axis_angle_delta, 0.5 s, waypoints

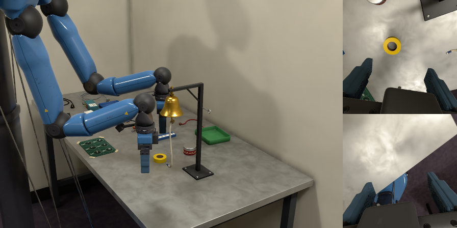R 461 -270 181, 0 0 -100, 0 -100 0, 94. L 530 58 181, 0 0 -100, 0 -100 0, 94. Base. Camera 491 -1560 878, 4 93 -37, 100 -5 1

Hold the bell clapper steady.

right position: 0.6 1.3 0.8; rotation: 0.33 -0.89 0.33 11.4; gripper: 8.0
left position: -0.1 -1.2 0.8; rotation: -0.88 -0.33 0.34 11.1; gripper: 8.0
base: 0.0 0.0 0.0
